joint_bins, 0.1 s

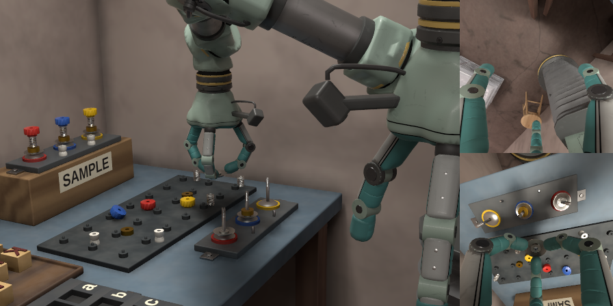R joints 122 22 94 116 48 75 44, 176 -593 97, 0 -1 -100, 95 -30 1, 28, tips 0 -23 132, 19 10 132, -19 11 132. L joints 116 25 -86 98 -108 126 -58, 444 86 259, 0 0 -100, 0 -100 0, 142, tips 0 82 147, 71 -41 147, -71 -41 147. Torso joints 252. Base. Camera 826 362 468, -56 -78 -28, -81 59 -2

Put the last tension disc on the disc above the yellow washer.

138 136 120 132 128 122 109 24 128 128 128 128 128 128 128 128 128 128 128 128 128 128 128 128 255 128 128 128 128 128 128 128 128 128 128 128 128 128
